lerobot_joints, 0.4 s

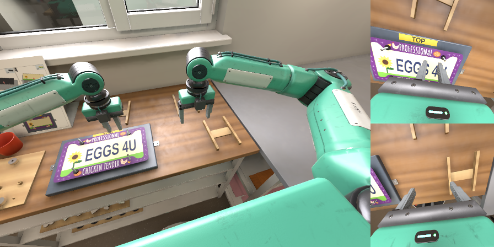R joints 83 43 -76 118 89 -100 74, 500 -168 117, 0 0 -100, 0 -100 0, 92. L joints 86 37 -83 107 87 -94 70, 555 133 92, 1 0 -100, 1 -100 0, 27. Torso joints 515. Base. Head -16 48. Camera 131 -23 523, 64 -18 -75, -28 -96 0
{"right_j1.pos": 82.9, "right_j2.pos": 43.3, "right_j3.pos": -76.3, "right_j4.pos": 117.6, "right_j5.pos": 89.0, "right_j6.pos": -100.2, "right_j7.pos": 73.7, "right_grip.pos": 84, "left_j1.pos": 85.6, "left_j2.pos": 36.7, "left_j3.pos": -83.3, "left_j4.pos": 106.7, "left_j5.pos": 87.3, "left_j6.pos": -94.4, "left_j7.pos": 70.1, "left_grip.pos": 25, "t1.pos": 514.5, "forward.pos": 0.0, "left.pos": 0.0, "turn_left.pos": 0.0, "pan.pos": -16.1, "tilt.pos": 48.1}

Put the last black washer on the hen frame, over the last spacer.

{"right_j1.pos": 82.9, "right_j2.pos": 43.3, "right_j3.pos": -76.4, "right_j4.pos": 117.6, "right_j5.pos": 88.9, "right_j6.pos": -100.2, "right_j7.pos": 73.7, "right_grip.pos": 84, "left_j1.pos": 84.9, "left_j2.pos": 51.0, "left_j3.pos": -82.5, "left_j4.pos": 112.3, "left_j5.pos": 88.0, "left_j6.pos": -94.0, "left_j7.pos": 61.6, "left_grip.pos": 25, "t1.pos": 515.1, "forward.pos": 0.0, "left.pos": 0.0, "turn_left.pos": 0.0, "pan.pos": -16.1, "tilt.pos": 48.0}
